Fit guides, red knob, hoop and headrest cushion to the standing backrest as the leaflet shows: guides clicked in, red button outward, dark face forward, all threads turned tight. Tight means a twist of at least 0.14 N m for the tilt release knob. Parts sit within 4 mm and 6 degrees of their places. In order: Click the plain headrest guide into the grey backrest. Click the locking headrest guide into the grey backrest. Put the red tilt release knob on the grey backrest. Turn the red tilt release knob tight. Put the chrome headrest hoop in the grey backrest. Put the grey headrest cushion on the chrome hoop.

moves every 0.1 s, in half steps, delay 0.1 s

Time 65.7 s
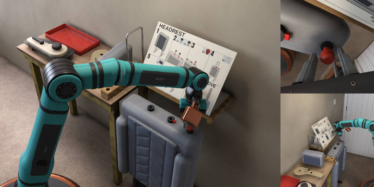C541 R560762494498597474600500493044

R498496499500496500500
R498496499500476500500
R498496499500452500500
R498496499500416500500
R498498499500390500500
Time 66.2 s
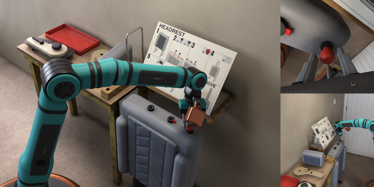C541 R560761494502597474599501512044

R500498500500374500500
R499496502501374498500
R499496502503378499500
R497496501503384499500
R498498499501390498500
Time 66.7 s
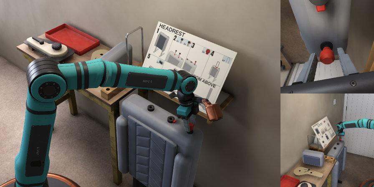C541 R561761494521597487548501588044

R498498499501394498500
R500498500503396499500
R499496502502396501500
R497496501502396501500
R497496501502396501500
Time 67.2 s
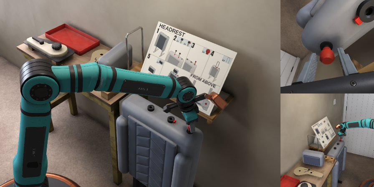C541 R561761494523597507467501594044

R497498501502394501500
R497498501502392501500
R497498501502390501500
R497496501502386501500
R497498501502382501500
